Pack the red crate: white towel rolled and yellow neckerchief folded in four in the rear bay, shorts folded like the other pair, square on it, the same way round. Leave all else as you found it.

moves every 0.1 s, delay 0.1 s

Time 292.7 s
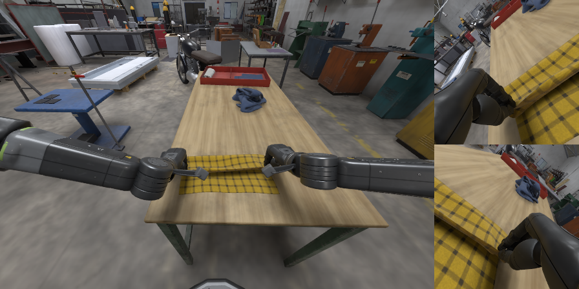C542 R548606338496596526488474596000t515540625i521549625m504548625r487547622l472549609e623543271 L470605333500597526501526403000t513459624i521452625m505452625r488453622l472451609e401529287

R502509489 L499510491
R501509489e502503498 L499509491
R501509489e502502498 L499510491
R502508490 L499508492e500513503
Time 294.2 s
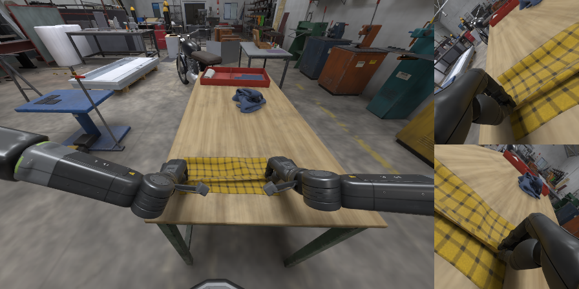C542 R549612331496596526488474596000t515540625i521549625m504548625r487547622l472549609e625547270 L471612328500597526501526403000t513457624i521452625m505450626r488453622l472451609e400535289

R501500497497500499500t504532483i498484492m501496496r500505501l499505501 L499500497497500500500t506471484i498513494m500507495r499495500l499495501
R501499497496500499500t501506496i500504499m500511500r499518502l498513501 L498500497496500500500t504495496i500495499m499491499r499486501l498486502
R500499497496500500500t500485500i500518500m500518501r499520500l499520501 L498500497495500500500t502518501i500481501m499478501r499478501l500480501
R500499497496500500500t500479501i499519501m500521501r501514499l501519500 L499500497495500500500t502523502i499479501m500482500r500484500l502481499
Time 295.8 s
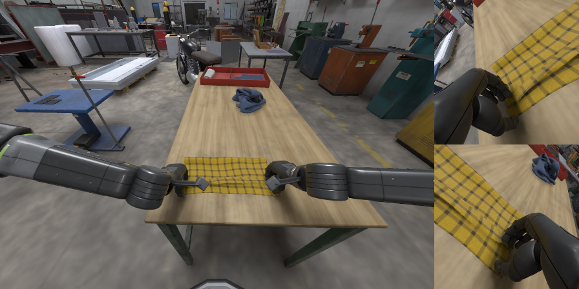C542 R549612323498600506488494599035t515522624i521571625m504571625r488572622l472574609e625543269 L471612320501600506501506400035t515478625i521428626m504428626r487428622l472426609e399531287

R501498487498500500500 L500498487498500500500e500498498
R500492490498500500500 L500492491498500500500
R500485494498500500500 L500485494498500499500
R499481496498500500500 L500481496498500500500
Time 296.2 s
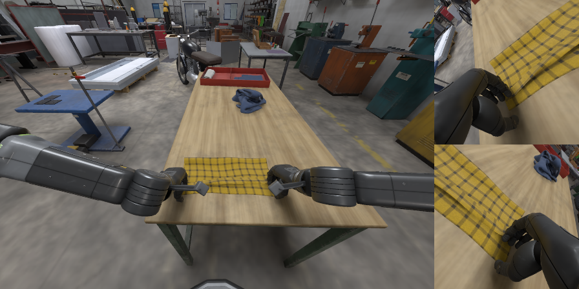C542 R550611318498600503488497599035t515522624i521571625m504571625r488572622l472574609e626543266 L471611315501600503501503400035t515478625i521428626m504428626r487428622l472426609e399530287

R499480498497500500500 L499480498497500500500
R499477503497500499500e497485499 L499477503497500500500
R499474508497500499500e495483501 L499474508497500500500
R499472510497500499500e495484501 L499473510497500500500e497485490
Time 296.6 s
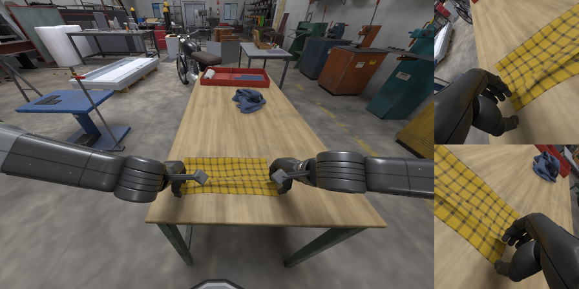C542 R550603319498600499488501599035t515522624i521571625m504571625r488572622l472574609e626539265 L471602316501600499502499400035t515478625i521428626m504428626r487428622l472426609e397526283

R499472511497500500500e495486501 L499473511496500500500e497485490
R499472511497500500500 L499472510497500499500e498487490
R499474510497500500500 L499473509497500499500e498491492
R499482506 L499482506e499494495
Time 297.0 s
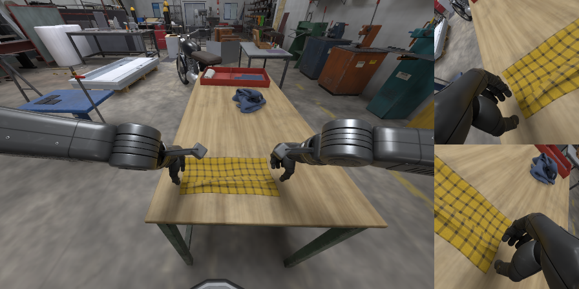C542 R549592323499600494488506599035t515522624i521571625m504571625r488572622l472574609e624532265 L471592320502600494502494400035t515478625i521428626m504428626r487428622l472426609e396520279

hold
hold
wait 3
L499500499
hold
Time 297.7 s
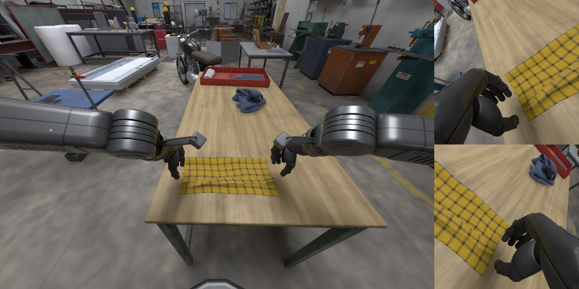C542 R549589324499600493488507599035t515522624i521571625m504571625r488572622l472574609e623530266 L471589321502600493501493400035t515478625i521428626m504428626r487428622l472426609e396518278

hold
L499499499
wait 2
R497511510t500497500i500504500m500504500r500504500l500503500 L501512507501500501500t500504500i500497500m500497500r500496500l500496500
R495524521502500499500 L502525514502500501500
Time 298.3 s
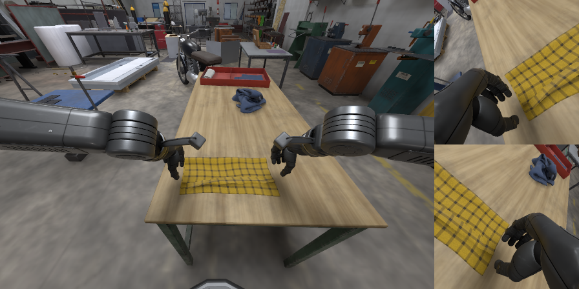C542 R549589324499600493488507599035t515522624i521571625m504571625r488572622l472574609e623530266 L471589321502600493501493400035t515478625i521428626m504428626r487428622l472426609e396518278

R494534527502500499500 L503533519502500501500t500503500
R495532527503500499500 L502532520503500501500
R495532526503500500500e487511521 L502531519503500501500e511515516
R495530524503500500500 L503530516503500501500e510515515
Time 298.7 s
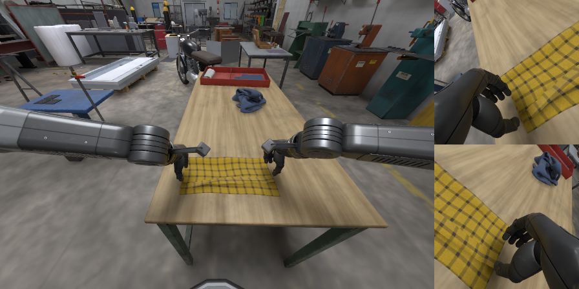C542 R548600334500600495488505599041t515519624i521575625m504575626r488576622l472577609e619534273 L472600328501600496501496400041t515482625i521425626m504425626r487424622l472423609e399524284

R496522515 L502523510502500500500e508513511
R498515506 L500516503
R499509500501500500500 L499508500
R500508499 L499508498
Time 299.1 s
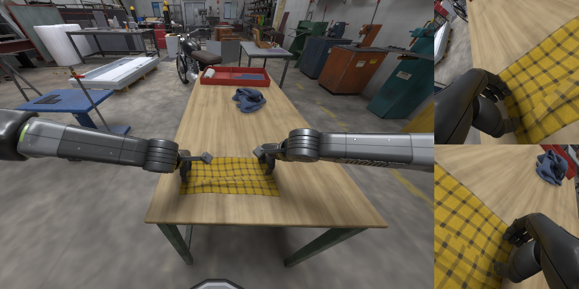C542 R546610341500600497488503599041t515519624i521575625m504575626r488576622l472577609e615537279 L472610333500600498501498400042t515482625i521425626m504425626r487424622l472423609e402529288

R500506498 L500507499
R500505499 L500505500
R500503499 L500503500
R500503499 L499503499
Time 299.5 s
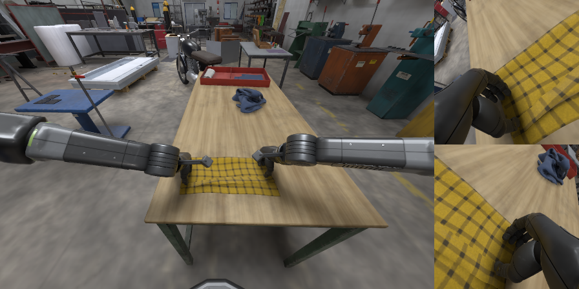C542 R546614341500600498488502599041t515519624i521575625m504575626r488576622l472577609e615539280 L472614333500600498501498400042t515482625i521425626m504425626r487424622l472423609e403531289

L499502498
Li500499500m500499500
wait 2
Lm501499500
Rt500493500i500506500m500506500r500506500l500506500 L500502498t500505499i499494499m501494500r500495500l500495500
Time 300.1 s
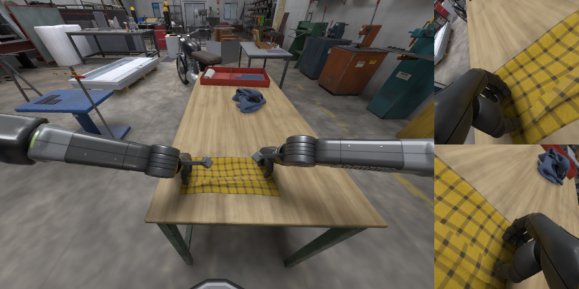C542 R546614341500600499488501599041t515519624i521575625m504575625r488576622l472577609e615540280 L472614333500600499501499400042t515482625i521425626m504425625r487424622l472423609e403532290

R500501497500500500500t500486500i500514500m500514500r500511500l500512500 L500502497t500512499i499487499m501486500r500490500l500489500
R500501496t500479500i500521500m500522500r500515500l501511499 L500502496t500520499i499479499m500479500r500485500l501488500
R500501496t501475498i500525498m500527499r500516500l501511497 L499501496500500500500t500524499i500474498m500473499r500484500l501489498
R500501496t501477496i500522496m500528497r500516500l501510496 L499501496t500517500i500474496m500471498r500483500l500489496
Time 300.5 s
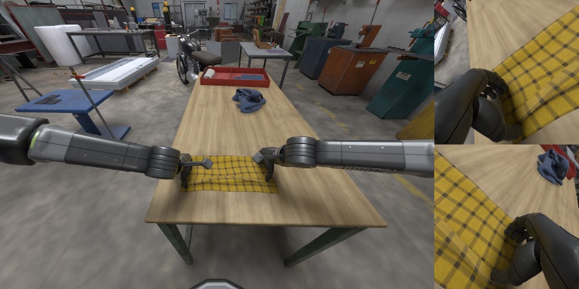C542 R546614341500600499488501599068t515505625i521589625m504587625r488587622l472589609e615540280 L473614333500600499501499400065t515493624i520412625m505414624r487414622l472412609e403532290

R500501495500500500500t500488498i500511498m500526496r500514500l499514494 L499501496t500511499i500491500m500473496r500485500l499489495
R500500495t500498500i500502501m500517497l499510495 L499501495500500500500i501500501m500482497r500491499l499491496
R500499495t500503501i500497502m500504500 L500499495l500495497
R500498496t500503501m500490503 L500499495i500503501m499509503
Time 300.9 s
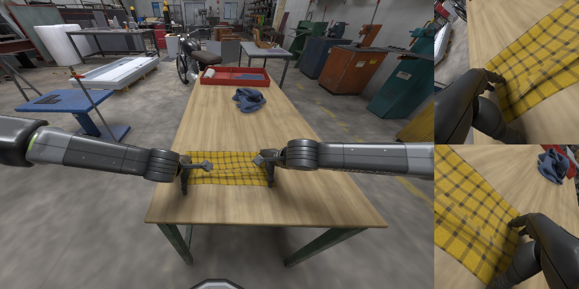C542 R546615339500600499488501599096t515485622i521609623m504620621r487606622l472602604e616540279 L472615331500600499501499400096t515512623i521392623m505380621r487394622l472398604e402532289

R500498496i500497501m500486504 L500499495i500503501m499514504
R500499496 L500499495m500513503
R499500495501500500500m500493502 L500499495500500500500m500509502
R500500495i500501500m500495501 L500500496m500507502
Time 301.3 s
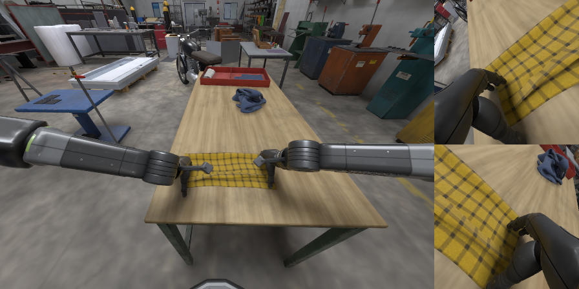C542 R546614338500600500488500599096t515488623i521605624m504610625r487606622l472604602e617541278 L473614329500600500501500400096t515513623i521395624m504390624r487393621l472396602e402532289

R500500495m500495501 L500500496500500500500i500499500m500506502
R500500495m500495501 L500501495500500500500
R500500495e499498500 L499501495m500505501
R500500495500500500500e500497499 L499501494500500500500
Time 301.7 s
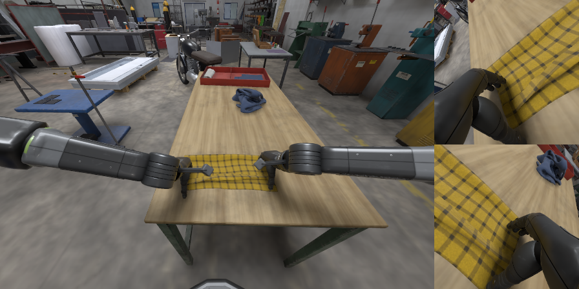C542 R546614336500600501488499599096t515488623i521605624m504607625r487606622l472604602e617541278 L473614328500600501501501400096t515512623i521394624m504393625r487393621l472396602e402532289

R500500495 L500501494
R500500495 L500501495
R500501496500500500500 L500501495
R500501496 L500501495500500500500
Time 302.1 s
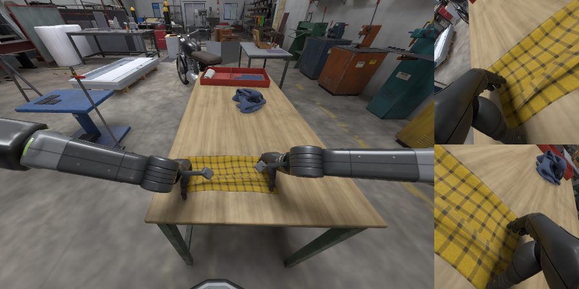C542 R547615335500600501488499599096t515488623i521605624m504606625r487606622l472604602e618540277 L473615327500600502501502400096t515512623i521394624m504394625r487393621l472396602e402533290

R500500495 L500501495e503499501
R500500495 L500501495m501503501e501496500
Le500498500
hold
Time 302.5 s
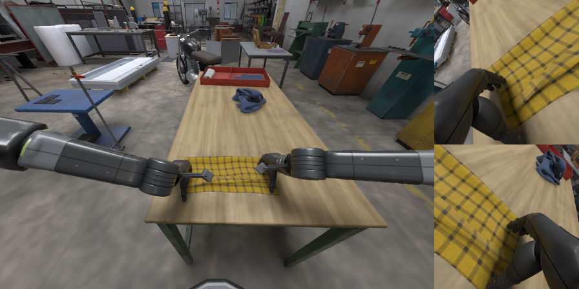C542 R547615334500600502488498599096t515488623i521605624m504606625r487606622l472604602e618541277 L473615326500600502501502400096t515512623i521394624m504395626r487393621l472396602e402532290

R499501499500500500500m501499500 L499501499
Lm500502500
R500500499
Rm500500501
hold
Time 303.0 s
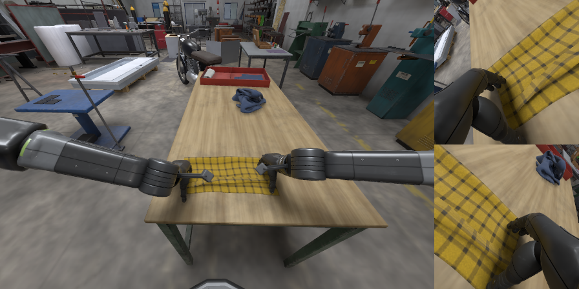C542 R547614333500600502488498599096t515488623i521605624m504605625r487606622l472604602e618541276 L473614325500600502501502400096t515512623i521394624m504395625r487393621l472396602e402532289

Lm500501501
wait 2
R499493498t500507502i500498501m500498500r500498500l500498501 L500494501t500493502i500502501m499503501r500503500l500501501
R498488496t500513502i500492501m500493500r500493500l500494503 L501488503t500487502i500508502m500508500r500509500l500505503
R498488498t500515501i500488501m500489499r500489499l500492504 L501488504t500484501i500511501m500511499r500513500l500508504
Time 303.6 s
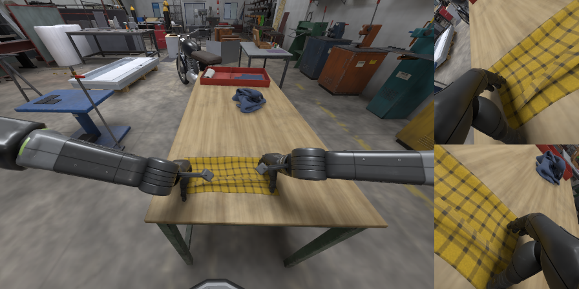C542 R547613333500600502488498599096t515492624i521603625m504604626r487605622l472603603e619541276 L473613326500600502501502400096t515509624i521395625m504396626r487396621l472396603e402532289

R499493501t500511500i500488500m500489500r500490499 L500493503t500489500i500513500m500510499r500513500l500508504
R499497503t500509500i500490500m500489500r500489500l501495502 L499497503t500491500i500510500m500511500r500513500l500508503
R499498503t500511500i500490500m500488500r500487500l501492503 L499498504t500489500i500511500m500512500r500513500l500507503
R499499503t500512500i500490500m500488500r500488500l500488502 L499499504t500488500i500511500m500512500r500512500l500509502
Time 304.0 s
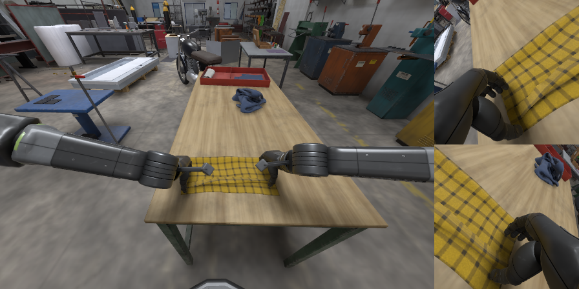C542 R546611333500600502488498599066t515507625i521587626m504589626r488590622l472594607e619539276 L473611327500600502501502400067t515493625i521411626m504411625r487413621l472407608e402530289

R499498503t500509500i500490500m500488500r500488500l500485502 L500499503t500491500i500510500m500512500r500505500l500512501
R499498503t500506499i500497499m500498499r500495500l500492500 L500499502t500498500i500505500m500505500r500505500l500511500
R499498503t502524494i500488498m500494498r500496500l500495500 L500499502t500498500i500504500m500504500l500503500
R499499503t500501500i500498500m500497500 L499499503t501494499i500504500l500502500
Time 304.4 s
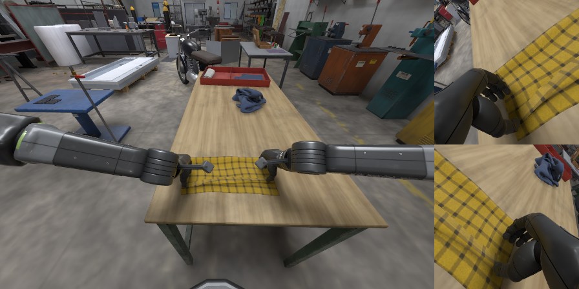C542 R546611335500600502488498599043t515520624i521577625m504579625r488577622l473579609e618539276 L473611329500600502501502400046t515483625i521422626m504423625r487423621l472421609e402530289

R499499503t500507499i500494500m500495500 L499499503t500499500i500502500
R499499503t499489502i500503501m500500501 L499498503
R499499503 L499498503
R500499503 L499498503
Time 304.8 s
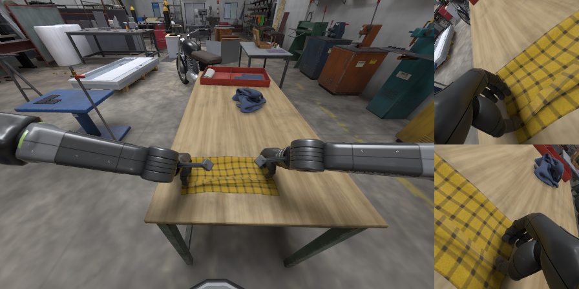C542 R546611336500600502488498599035t515524624i521573625m504574625r488576622l472578609e617539277 L473611330500600501501501400042t515481625i521425626m504425625r487424621l472422609e402530289

R500499503 L499499503
R500498502 L500499503
R499498502t500499500 L500499503
R499498503 L500499503
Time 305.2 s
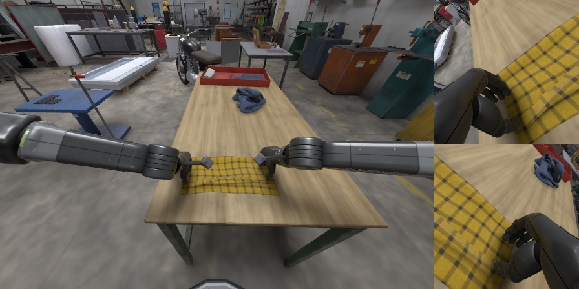C542 R546610338500600502488498599041t515519624i521575626m504575625r488576622l472578609e617539278 L473611332500600501501501400042t515482625i521425626m504425625r487424621l472422609e402530289

R499499503 L499499503
R500502502 L499501501501500500500
R500504500e498499502 L499503500e503500501
R500505499 L500505499
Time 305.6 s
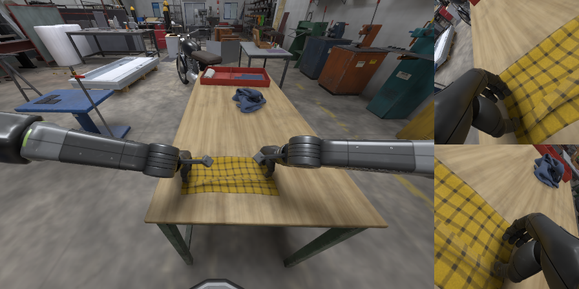C542 R546611339500600502488498599041t515519624i521575626m504575625r488576622l472578609e616539278 L473611333500600502501502400042t515482625i521425626m504425625r487424621l472422609e402531289

R499504499501500500500 L500505499
R499505499 L499506498
R499504499 L499505499
R500504499 L499504499
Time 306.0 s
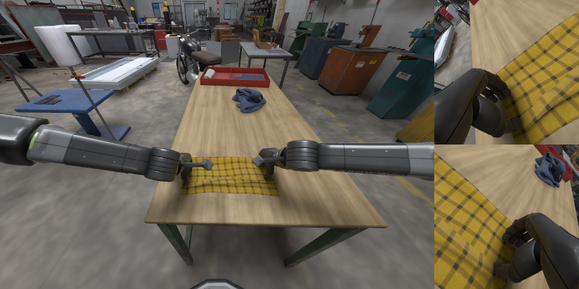C542 R546614339500600502488498599041t515519624i521575626m504575625r488576622l472578609e616540279 L473614333500600502501502400042t515482625i521425626m504425625r487424621l472422609e403532290

R500504499 L500504499
hold
hold
Lt501500500
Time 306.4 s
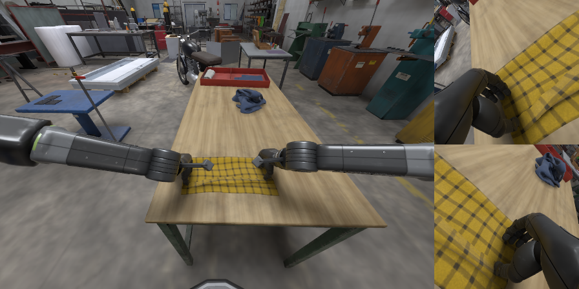C542 R546614340500600502488498599041t515519624i521575626m504575625r488576622l472578609e616541280 L473614334500600502501502400042t514481624i521425626m504425625r487424621l472422609e403533291

L499504499
hold
R500503498t501494501i500506500m500506500r500505500l500506500 Lt501506500i500495500m500494500r500495500l500495500
R500503497t501486501i500512500m500511500r500511500l500511500 L499503497t502514500i500489500m500489500r500489500l500489500
R501503496t501478500i500516500m500515500r500515500l501511499 L499503496t502522499i500485500m500485500r500484500l500486498
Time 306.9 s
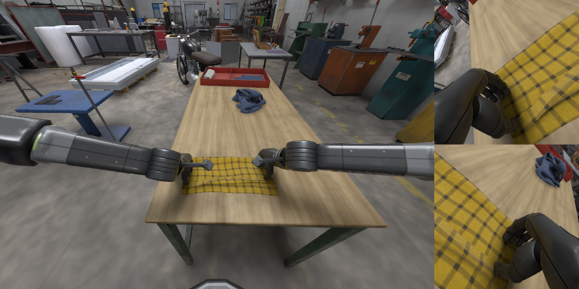C542 R546614340500600502488498599046t514518624i521578626m504579625r488579622l472582609e616540280 L473614334500600502501502400046t514482624i521422626m504422625r487421621l472419610e403533291

R501504494t501471498i500516500m500516500r500516500l501510497 L499503494t502529498i500483500m500483500r500484500l500486496
R501504493t502468494i500513500m500517500r500513500l500512495 L499503494t502531495i500486500m500483500r500483500l501491496
R501503494t502473491i500513498m500516499r500512500l499512495 L499503494t502528492i500486498m500483500r500486500l500488494
R501502495t502484493i500509498m500514499r500508500 L499502495m500484499r500491500l500493496
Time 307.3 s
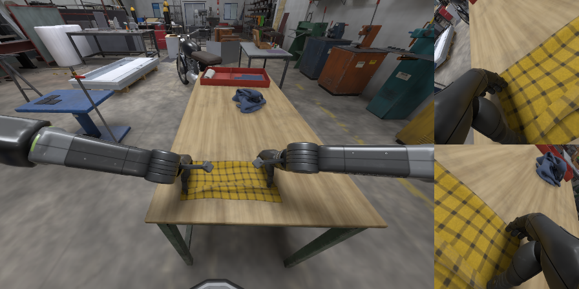C542 R546615338500600502488498599096t516484622i521599626m504598625r487598622l473598605e616541279 L473615332500600502501502400096t516515621i521401626m504402625r487399622l473404606e403533290

R500501496t499503501m500510499r500507500l500504498 L499502496t499498501m500489499l499493496
R500500496t500511505m500506500l500502499 L499501496t498489505m500494499
R500500495 L499500496t498488505
R501500495t500506502m500500501 L500500496t499493503m500500501
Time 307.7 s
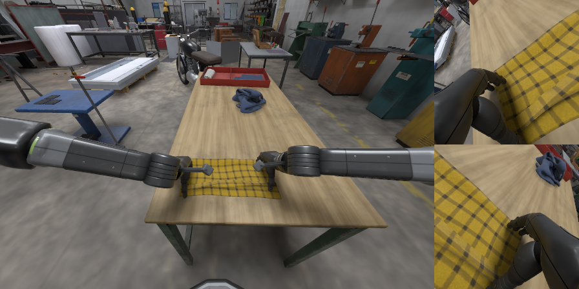C542 R546615337500600503488497599096t516484621i521606624m504611624r487607622l472604603e617541278 L473615331500600503501503400096t516517621i521394624m504388624r487393622l473399604e403533290

R501500496t498504501 L500500496t500496502m500502501
R500500496t498503501m500497500 L500500496t500496501m499504501
R500500496t498503501m500496500 L499501495t500497501m499505501
R500500495m500495501 L499501495m500505501
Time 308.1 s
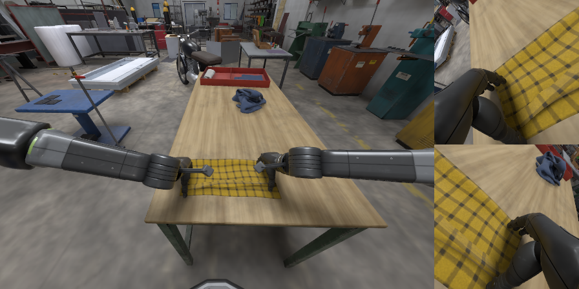C542 R546615335500600502488498599096t515488623i521606624m504611625r487607622l472604602e618541278 L473615329500600502501502400096t515512623i521394624m504389625r487393622l472398604e403533290

R500500495m500496501 L499501495m500505501
R500501495m500496501 L500501495m500504501
R500501495 L500502494m500504501
R500501495t500501500 L500502494m500504500
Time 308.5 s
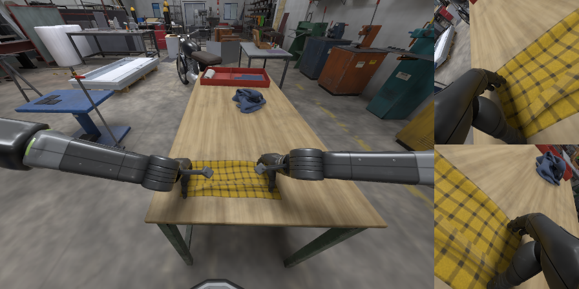C542 R546615334500600503488497599096t515490623i521606624m504608625r487607622l472604602e618542277 L473615328500600502501502400096t515511623i521394624m504392625r487393622l472398603e402533290

R500501495m499497500 L500502494t500501499
R500501495 L499502495m500504500
R501501495m500497500 L499502495t500502499
R501501496
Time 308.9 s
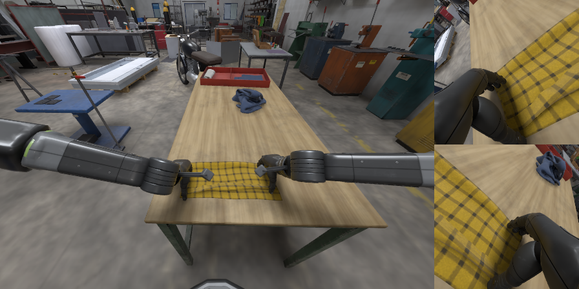C542 R546615332500600503488497599096t515491623i521606624m503606625r487607622l472604602e619542277 L473615327500600503501503400096t515511623i521394624m504394625r487393622l472398603e402533290

Rt501501500 L500501496500500500500t500501500m500503501
R500501498m500499501 Lt500499500e504498501
L500501498t500498500
Lt501498500
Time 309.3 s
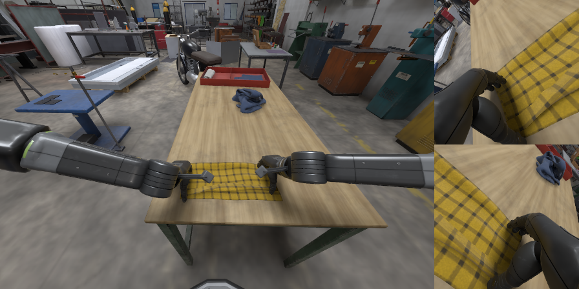C542 R546615332500600503488497599096t515492623i521606624m504606625r487607622l472604602e619542276 L473615326500600504501504400096t515512623i521394624m504394625r487393622l472398603e402533290

Lt501497501
Rm500499500 Lt501497501m501503501
Lt501496501
Lm501503502
Lt500498500
Rt502500500
hold
Lt500499501
R500500499t501507503i500493501m500497500r500497500l500499501 L500501499t500493503i500506501m500503500r500502500l500503502
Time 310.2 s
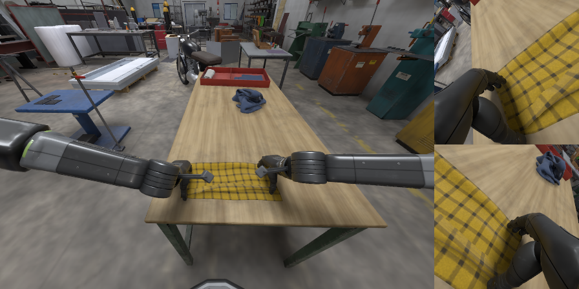C542 R546615332500600503487497599096t515491623i521606624m504606625r487607622l472604602e619542276 L473615326500600504501504400096t516508623i521394624m504394626r487393622l472397603e403532290

R499493500t500514502i500488501m500492500r500492500l500495503 L500494500t499486502i500512501m500508499r500508500l500507504
R499485502t500516501i500485501m500488500r500489500l500492504e498488499 L500485502498500500500t499485501i500515501m500511499r500511500l500510505
R499484504500500500500t499510499i500487500m500488500r500489500l500492504e498488499 L500484505t500490499i500512500m500511499r500511500l500510504
R499488505t499507499i500487500m500488500r500489500l501492504e497493501 L500488505t500493499i500512500m500512500r500511500l500509502
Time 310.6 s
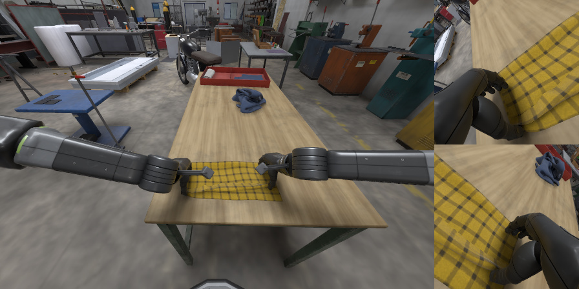C542 R546612332500600502488498599073t516506625i521591625m504596625r487597622l472597606e619540276 L473611326500600502502502400073t515495625i521409625m504404625r487403622l472406608e402531289

R499494505t500510500i500488500m500488500r500489500l501492503 L500494505t500490499i500512500m500512500r500511500l500511501
R499494506t500513500i500488500m500488500r500489500l500490502 L499495506t500487500i500512500m500512500r500511500l500513500
R499494506t500511500i500489500m500488500r500489500l500487501 L499495506t500489500i500512500m500512500r500512500l500512500
R499495506t500508500i500495500m500488500r500488500l500489500 L499495506t500492500i500505500m500512500r500512500l500505500
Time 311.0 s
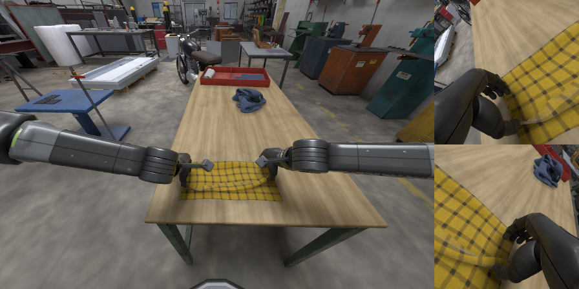C542 R546609335500600502488498599045t515517624i521575625m504580625r488583622l473585610e618538276 L473609329500600502502502400046t515482624i521424625m504419625r487417622l472422609e402529288

R499495506499500500500t500502500i500497500m500495500r500490500l500491499 L500495505499500500500t500498500i500504500m500505500r500507500l500504500
R499495505t500502500m500496500l500497500 L499495506t500498500m500505500r500506500
R499494506t501511498i500493499m500497499r500493500l500494500 L499494506t500496499i500504499m500501500r500507500l500506500
R499495506t500501500i500499500m500499500r500499500l500498500 L499495506t502480495i500511498m500506499r500507500
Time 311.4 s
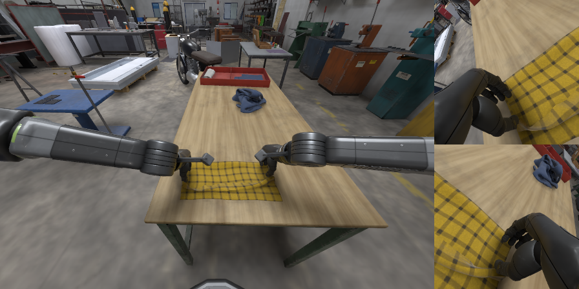C542 R546607337500600501488499599034t515522624i521571625m504572625r488572622l472575609e617537277 L473607331500600501502501400035t515478624i521430625m504428625r487427622l472427609e402528288

R499495506t500505499i500497500m500498500r500497500l500495500 L499495505t500499500i500501500m499500500r500501500l501500500
R499495506t500496501i500503501m500500501r500502500l500501500 L499495506t499506502i500496501m500500501r500497500l500497500
R499495505i500502500 L499495506t499510502l500497500
R499495505 L500495506
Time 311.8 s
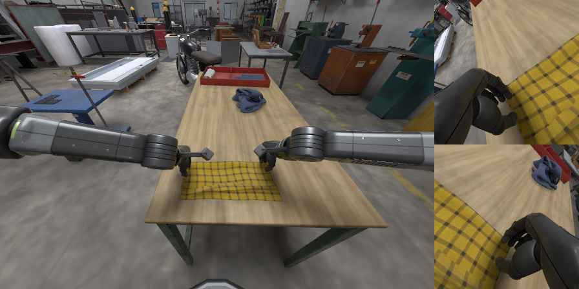C542 R545605340500600501488499599028t515526624i521569626m504570625r487569622l472571609e616536278 L473605334500600501502501400029t515474624i521432625m504430626r487430622l472429609e402528287

R500494506 L500495505
R500494506 L500495505e502497500
R499495506 L499495505m500500499e501495499
R499495506 L499495506
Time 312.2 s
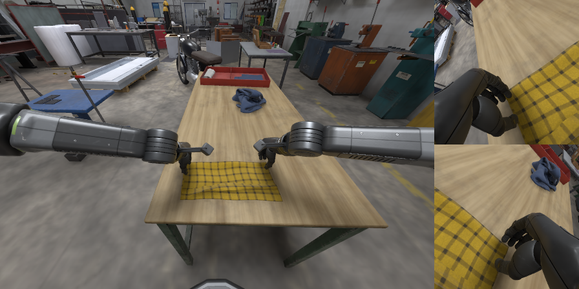C542 R545604343500600501487499599031t515524625i521570625m504570626r487571622l472573609e615536278 L473604337500600501502501400032t515476624i521430625m504430626r487429622l472428609e402527287

R499495506 L499495506499500500500
R499495505499500499500 L499495506
R499496503
hold
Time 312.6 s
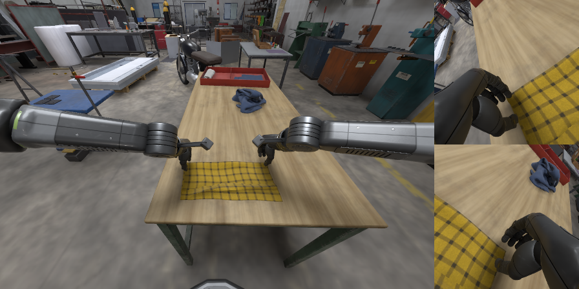C542 R545602345500600500488500599031t515524625i521570625m504570626r487571622l472573609e614535279 L472602339500600500502500400032t515476624i521430625m504430625r487429622l472428609e403526287

hold
hold
hold
R501508497 L500508504
R501517496501500500500 L500517508501500500500
